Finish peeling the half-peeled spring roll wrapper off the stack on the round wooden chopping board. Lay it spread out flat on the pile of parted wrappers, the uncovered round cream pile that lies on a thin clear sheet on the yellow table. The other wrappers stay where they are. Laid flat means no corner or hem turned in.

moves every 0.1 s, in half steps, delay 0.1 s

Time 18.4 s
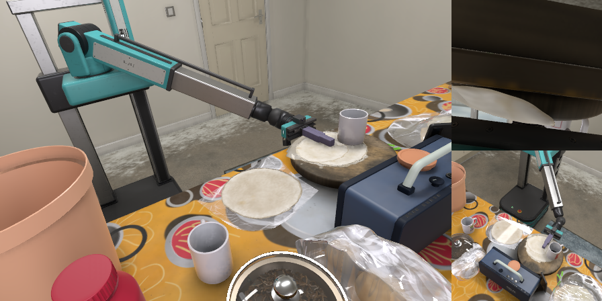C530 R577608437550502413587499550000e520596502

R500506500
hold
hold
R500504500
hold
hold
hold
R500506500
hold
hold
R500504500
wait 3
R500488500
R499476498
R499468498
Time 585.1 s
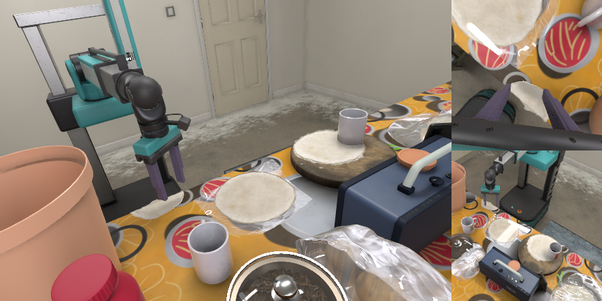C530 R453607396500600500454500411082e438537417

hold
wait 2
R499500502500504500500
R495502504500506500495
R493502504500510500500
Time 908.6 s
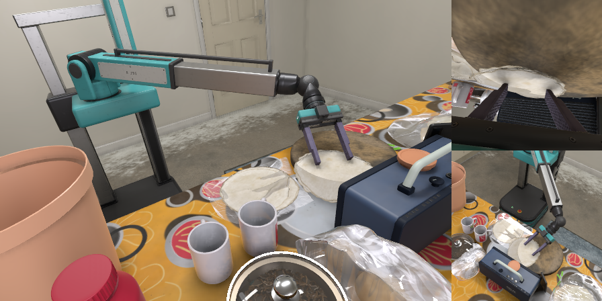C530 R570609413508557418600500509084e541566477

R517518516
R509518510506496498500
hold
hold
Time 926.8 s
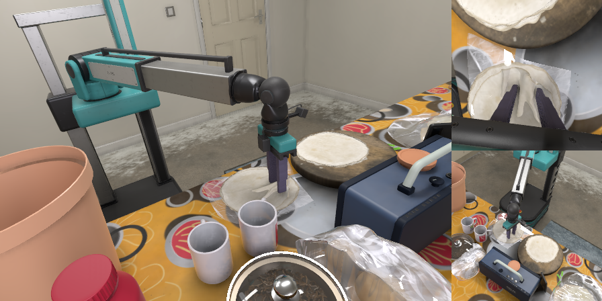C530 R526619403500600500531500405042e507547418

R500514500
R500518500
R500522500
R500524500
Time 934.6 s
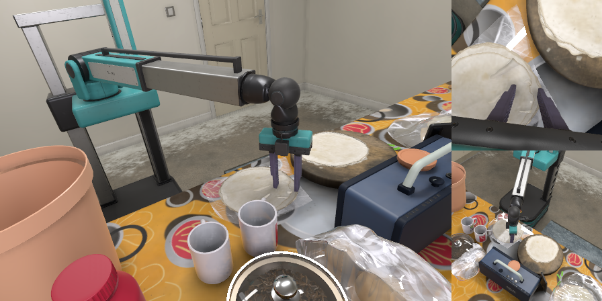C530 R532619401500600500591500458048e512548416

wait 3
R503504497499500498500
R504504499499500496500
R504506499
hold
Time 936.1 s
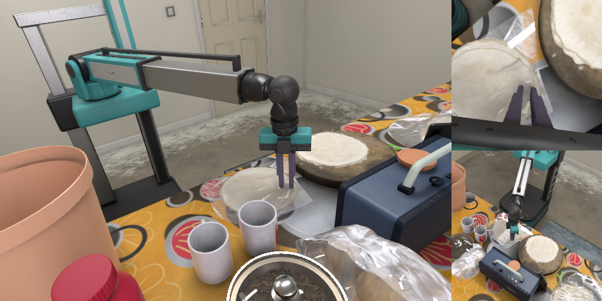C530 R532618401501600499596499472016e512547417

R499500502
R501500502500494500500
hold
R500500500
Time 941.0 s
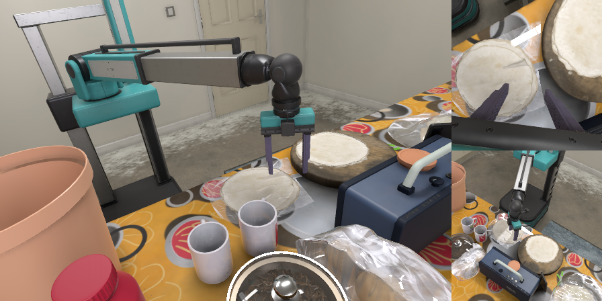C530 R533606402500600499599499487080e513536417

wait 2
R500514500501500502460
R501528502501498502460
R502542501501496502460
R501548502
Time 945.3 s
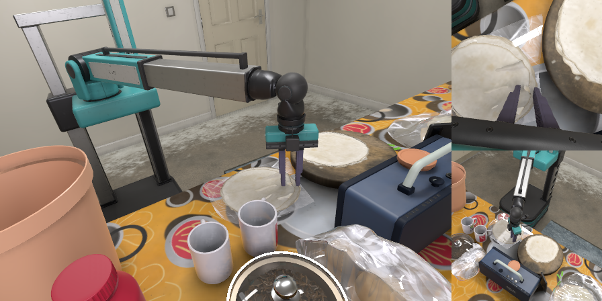C530 R535616402498600500599502488029e516545417

R500454500500500500540
R500466500500500500532
R500484500
R500494500
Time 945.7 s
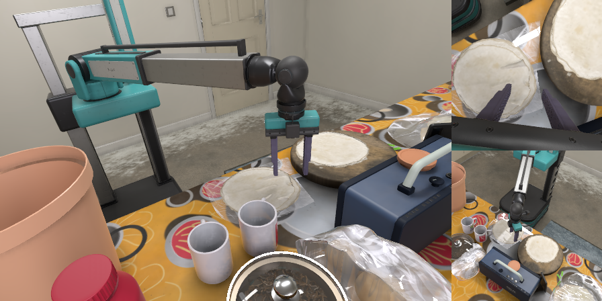C530 R535607402498600500599502488069e516537417

hold
hold
hold
hold
R498502499500514500490
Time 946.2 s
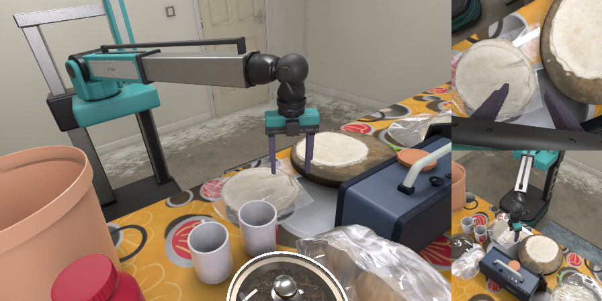C530 R535606402498600500599502488080e516537417

R498502499500530500480
R498504499499538498500
R498504499499538498469
R496506499500538500500
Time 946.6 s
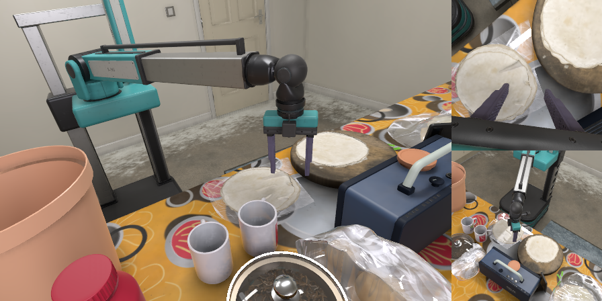C530 R535607402499600500595501468078e516537417

R496506499500538500471
R498506499500538500500
R498506499500538500490
R498508499500538500500
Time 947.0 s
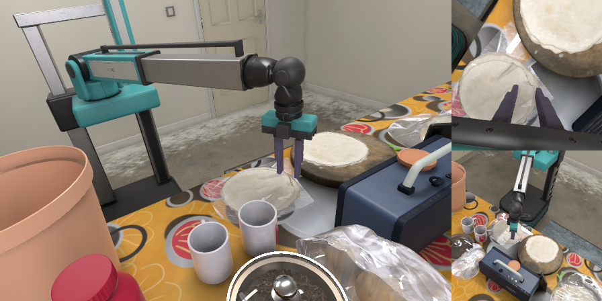C530 R534608402499600500584501446038e515538416

R498508499500538500495
R498508499500538500500
R498508499500538500500
R496510499500538500500
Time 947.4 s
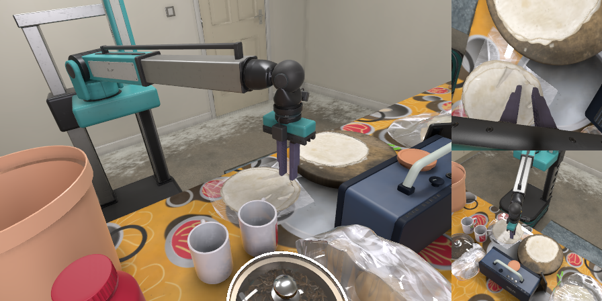C530 R534610401499600501564501423023e514539416

R496510499500538500500
R498510499500536500500
R498508499500536500500
R498508499500538500500
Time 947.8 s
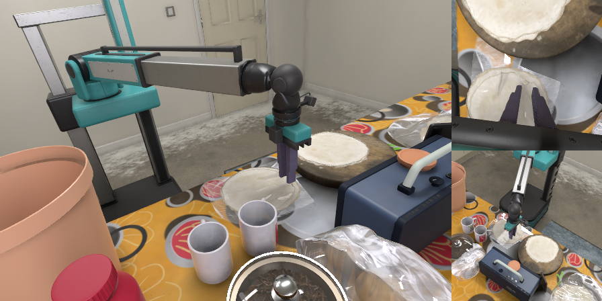C530 R533611401500600501544501410023e513541416

R498510499499538498500
R499512498499538498500
R500510500500538500500
R500510500500538500500
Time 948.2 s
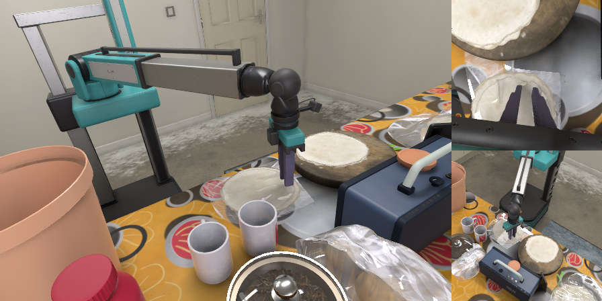C530 R532614401501600500514500401023e512543416

R500510500498534501500
R500506500500522500500
hold
hold
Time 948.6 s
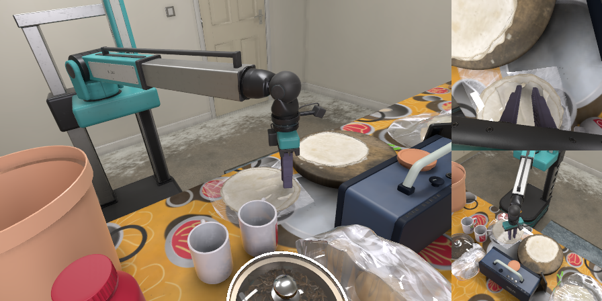C530 R533615401501600500494500400023e512545416

R500506500
R500512500
R502512499
R506510500
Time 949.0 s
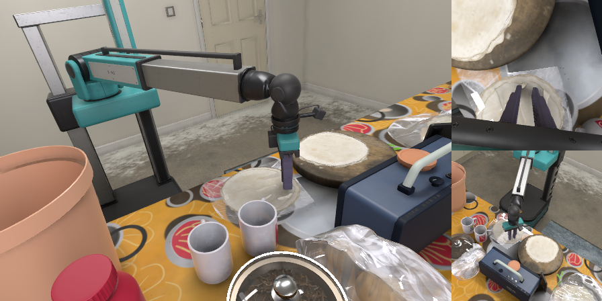C530 R533617401501600500494500400023e512546416

R508506500
R508504500
R506502500
hold
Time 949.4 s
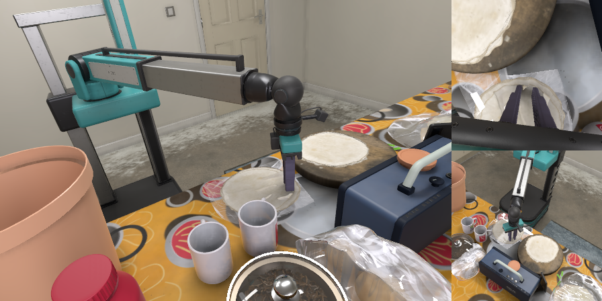C530 R534618401501600500494500400023e514547416

R500500500
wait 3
R500502500
R500508500
R500514500
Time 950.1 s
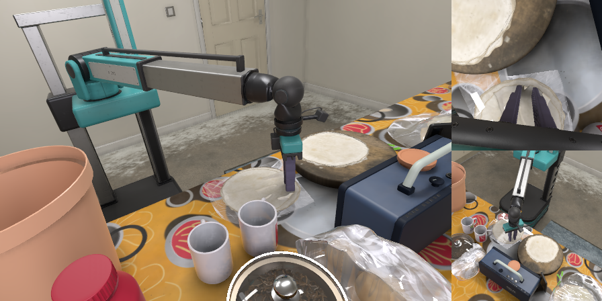C530 R534618401501600500494500400023e514547416

R500516500
R500520500
R500522500
R500526500
R500528500
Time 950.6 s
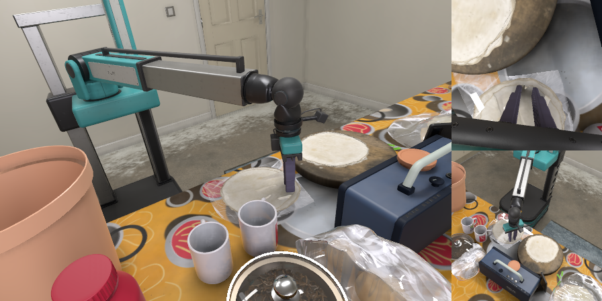C530 R534619401501600500494500400023e514548416

R500528500501500502506
hold
R500530500
hold
hold
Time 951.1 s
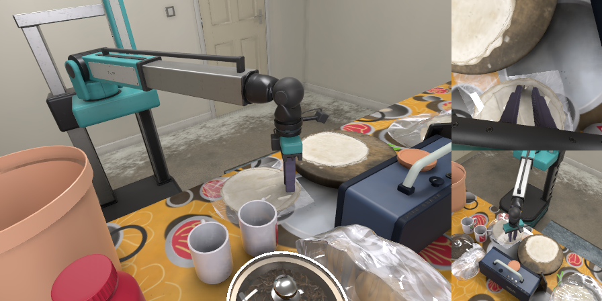C530 R534619401500600500494500400023e514548416

hold
R500530500500500500507
hold
hold
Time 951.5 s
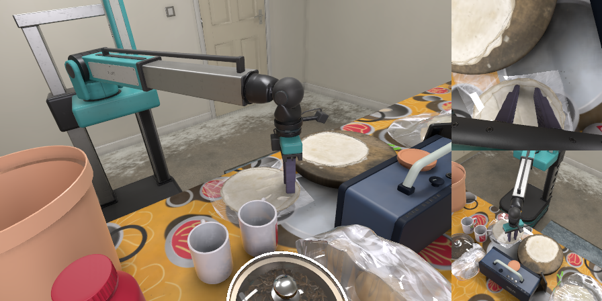C530 R534619401501600500494500400032e514548416

hold
hold
R501532502
hold
R501530502
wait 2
R502502499
R501496502
R501486502
R499470502500500500526
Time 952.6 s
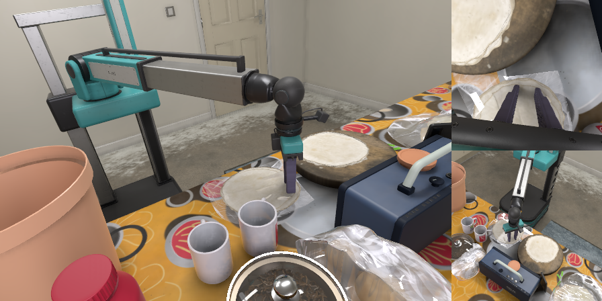C530 R534619401500600500494500400034e514548416

R500456500
R501450498500500500540
R499448498500500500540
R500456500500500500540
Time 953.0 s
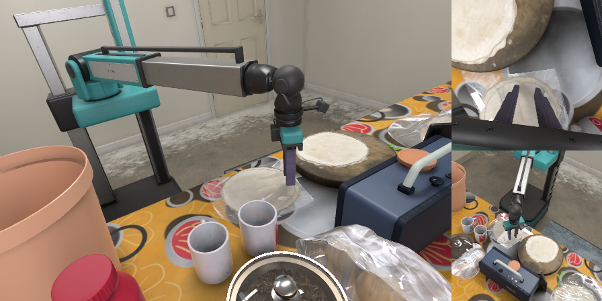C530 R534611401500600500494500400034e514541416

R500474500500500500534
hold
hold
hold
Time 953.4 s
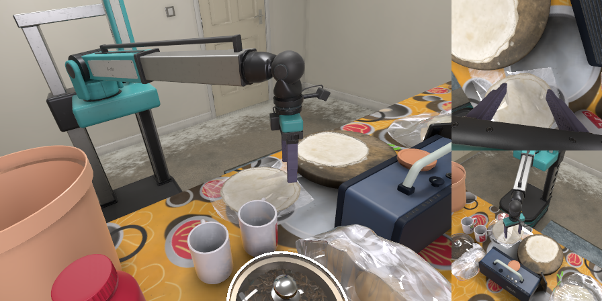C530 R534604401500600500494500400089e514535416

hold
hold
R498504492500516500478
R494508485500530500460
R490510478500536500460
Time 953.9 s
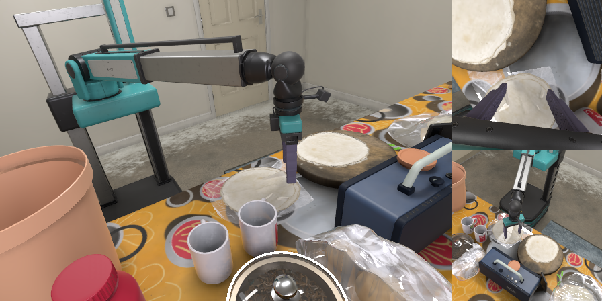C530 R534605400500600500490500401089e514535416

R489512476500536500460
R488516472500536500500
R488518470500536500460
R488520472500536500478
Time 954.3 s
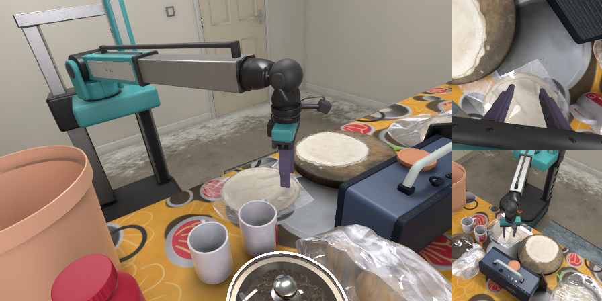C530 R532608395500600500461500408049e512538411

R489520474500536500500
R490524478500536500500
R489524482500534500500
R493524491500522500500
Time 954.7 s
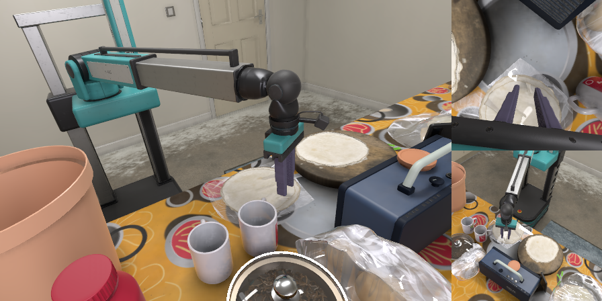C530 R529613390500600500439500421034e510541406

R497524497
R500522500
R500518500
R500510500
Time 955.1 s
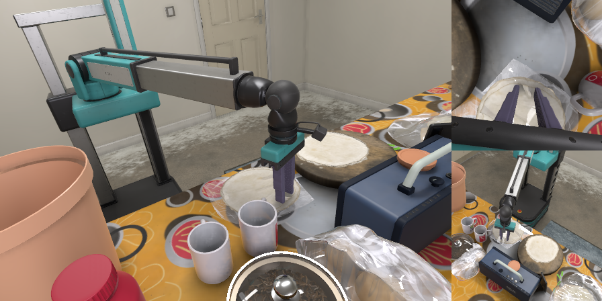C530 R529617389500600500434500425034e509546405

hold
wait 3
R499504502
R499510502
R500514500
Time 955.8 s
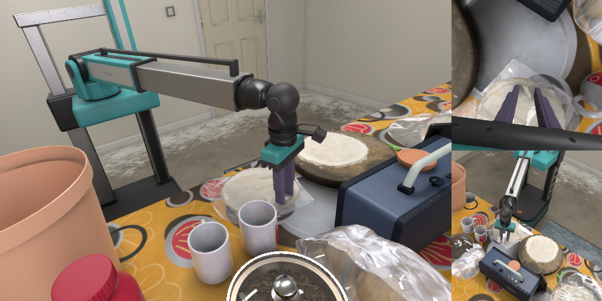C530 R528618389500600500434500425034e509547405

R500514500
R500518500
R500522500
R500524500
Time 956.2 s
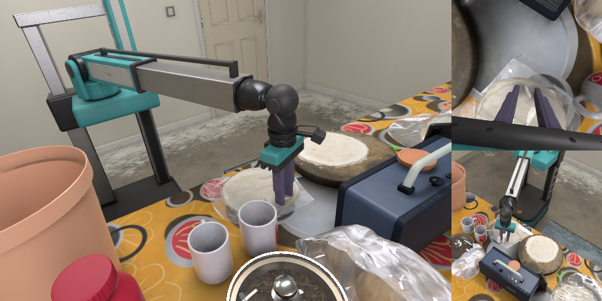C530 R528619389500600500434500425033e509548405

R500526500
R500524500501500502504
R500518500
R500518500500500500508
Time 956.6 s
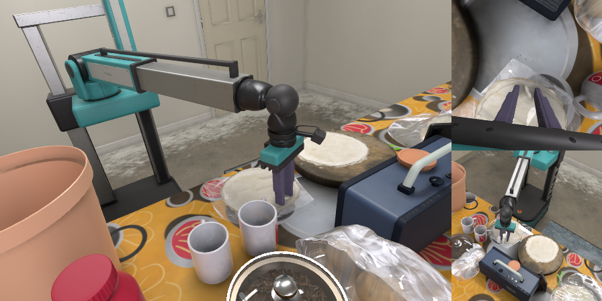C530 R528619389500600500434500425033e509548405

R498522501
R500524500
R500526500
hold
hold
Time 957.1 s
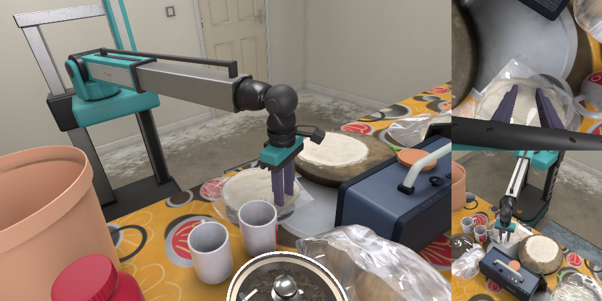C530 R528619389501600499434500425040e509548405

R500500500
R500496500
R502486499
R500470500500500500509
R499456498
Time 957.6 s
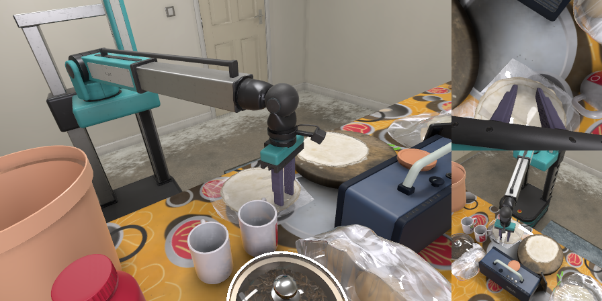C530 R528618389500600500434500425041e509547405

R499452498500500500529
R502454499
R500462500
R500480500
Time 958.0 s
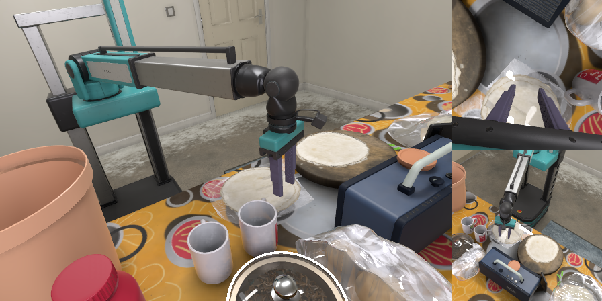C530 R528608389500600500434500425060e509539405

R500492500
hold
hold
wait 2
R502500506502484501492
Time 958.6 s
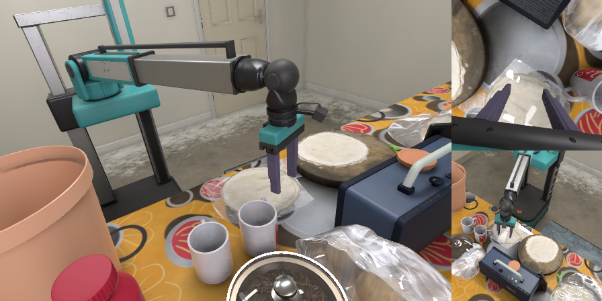C530 R528606389500600500434500425070e509536405

R501502512502470501485
R501504518500464500500
R500504523500464500478
R501504527500464500500
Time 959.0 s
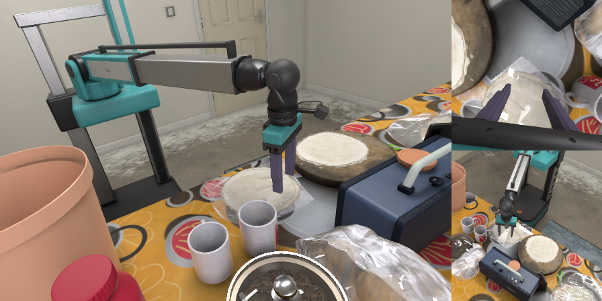C530 R529606391500600500447500415069e510537407

R501504527500464500493
R502506529500464500500
R502506531500464500493
R503506532500464500500
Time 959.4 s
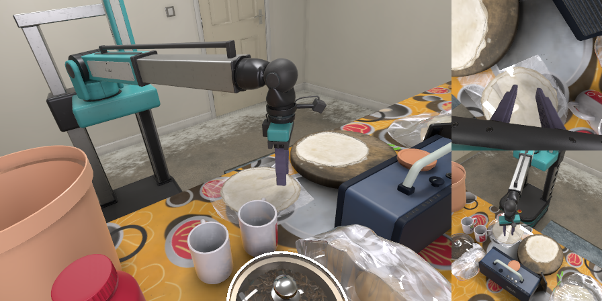C530 R529607397500600500471500404041e510537412

R501506533500464500500
R501506533500464500500
R501508533502464499500
R501508533502462499500
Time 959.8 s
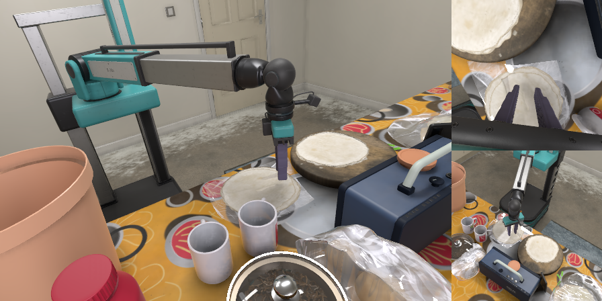C530 R529608403500600500497500400034e510538419

R501508533500462500500
R502508531500464500500
R502510529500464500500
R501510527500464500500
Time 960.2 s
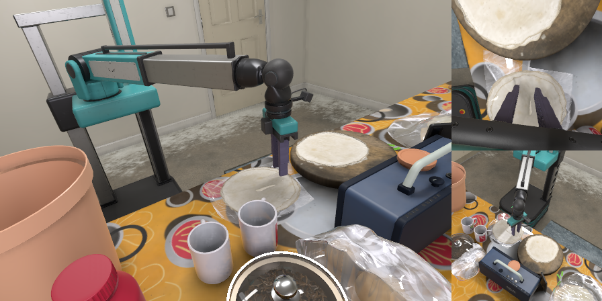C530 R530610410500600500524501403034e509540425

R501510525500464500500
R502508520500464500500
R500510516500466500500
R501518510500480500500
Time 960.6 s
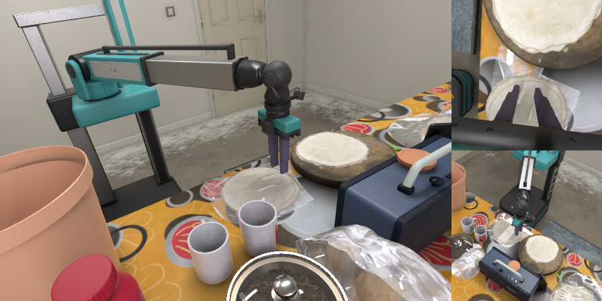C530 R530612415500600500549500413034e510542429

R499524504
R500524500
R500520500502500499500
R500512500
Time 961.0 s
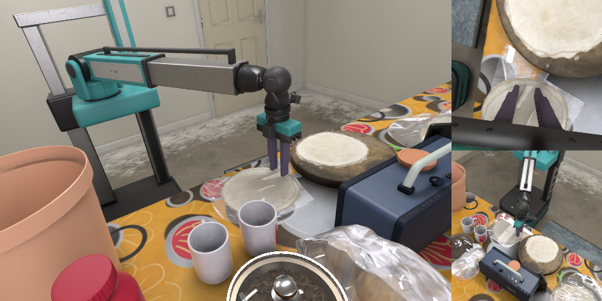C530 R530616417500600500557500418034e510545431

R500504500500500500500
hold
hold
R499502498
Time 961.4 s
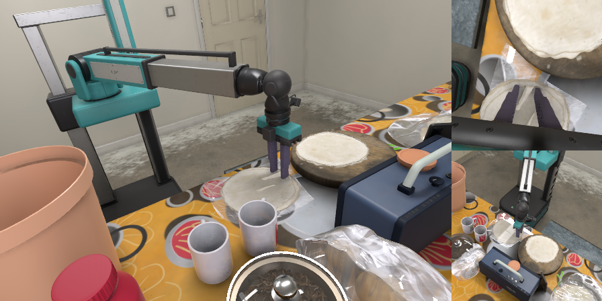C530 R530618417500600501557501418034e510547430

R499508498
R500514500
R500514500
R500516500
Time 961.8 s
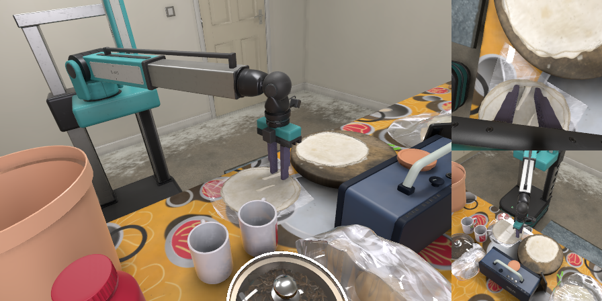C530 R530619417500600501557501418034e510548430

R500520500
R500522500
R500524500
R500522500501500502504
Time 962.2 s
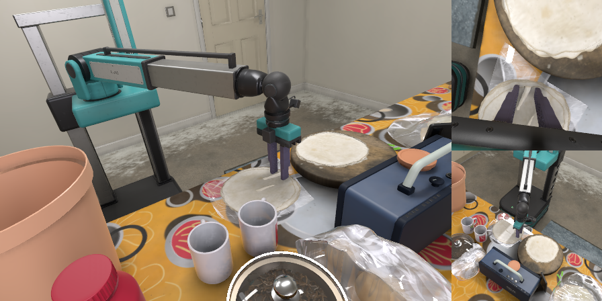C530 R530619417500600500557500418034e510548430

R501516502
R501516502502500501508
R499520502
R500522500
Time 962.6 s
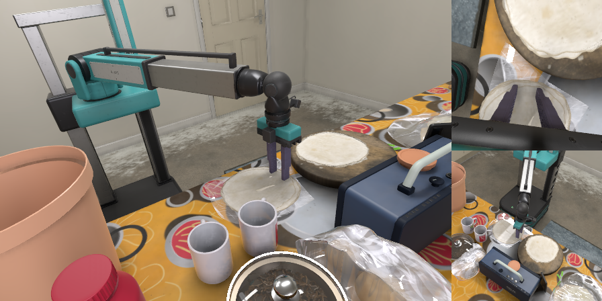C530 R530619417500600500557501418041e510548431

R500524500
R500526500
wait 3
R502500499
R500494500
R500482500
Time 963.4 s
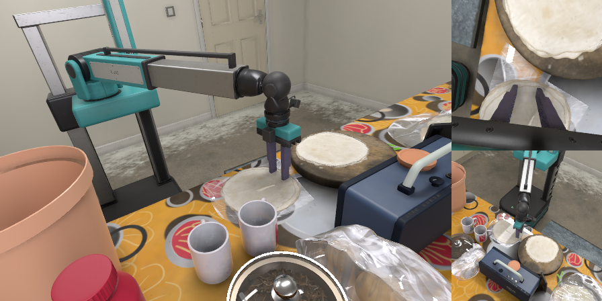C530 R530619417500600500557501418042e510548431

R498468501
R500468500
R500476500500500500503
R501476502498498501500
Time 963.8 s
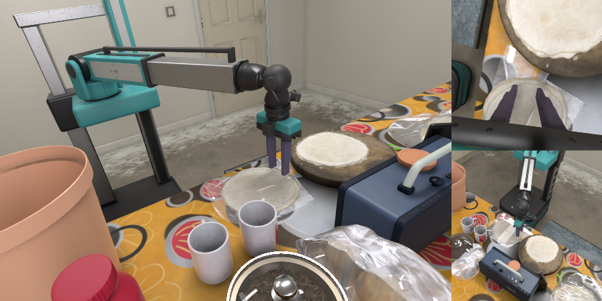C530 R530614417499600501557501418042e510543430

R499474502494494502507
R499472502492490502500
R499470504491486505509
R500466506489484505500
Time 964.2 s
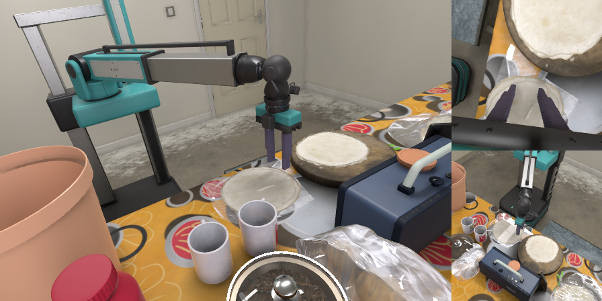C530 R530609417499600498559499419049e510539433

R498464509485480506510
R497462511483478507500
R497464513482476509510
R498464515480472510500
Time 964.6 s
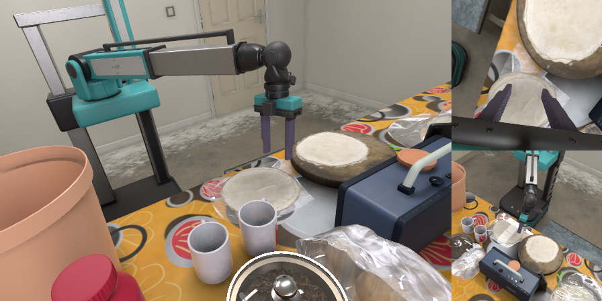C530 R529601419495599487571494429067e511533441

R498464515479472508510
R499464517479470508500
R499464517478470510507
R499466519478470510500
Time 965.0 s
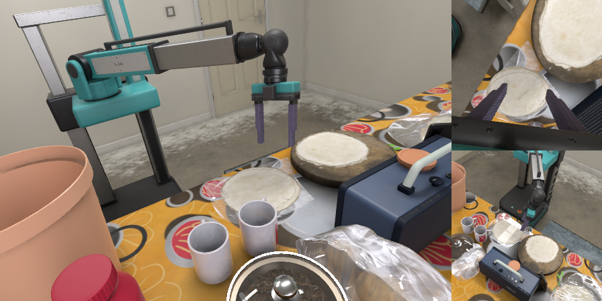C530 R529594422494596472584490446087e511528453

R498466521478470510505
R498468523478468510500
R499470525476468509500
R499470525477470508500
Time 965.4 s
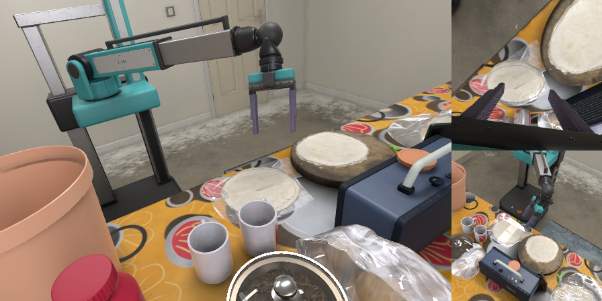C530 R529586427495590456594490468099e510526468

R499472527480472510500
R501474527480474510500
R500478531481474507500
R500480529483478507500
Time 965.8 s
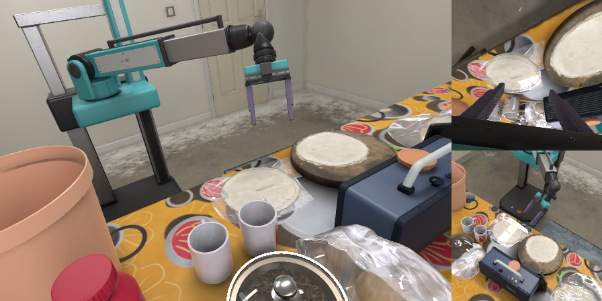C530 R529581432500581442599493490099e505526481

R498482530485480506500
R499488525489484505500
R499490525491486505500
R500492521492490502500
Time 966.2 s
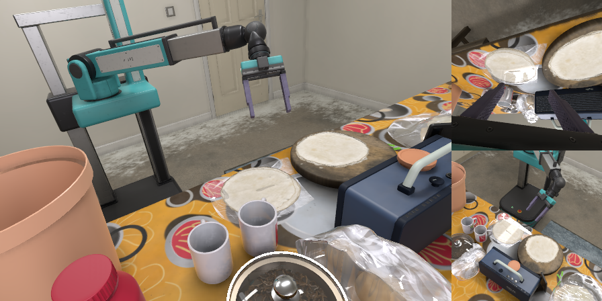C530 R528577438506575434600497506099e501527492

R499496519494492502500
R500498516494494502500
R500498515496494501500
hold
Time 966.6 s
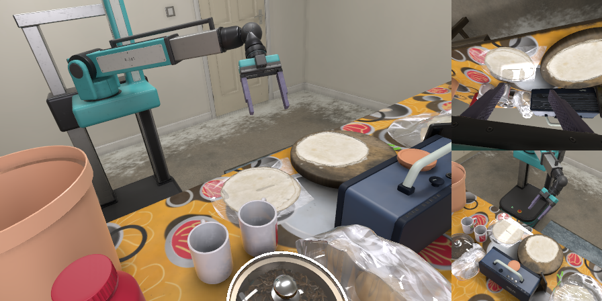C530 R528576442509572431599500512099e498528497

hold
hold
hold
hold
